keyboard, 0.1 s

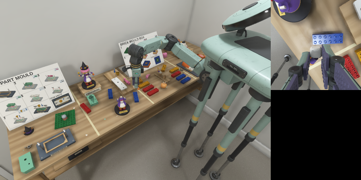R 0 672 798, 0 100 0, -9 0 100, 18. Base. Camera 840, 0 67 74, 100 1 0

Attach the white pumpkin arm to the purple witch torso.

> a16 s16 q3 x6
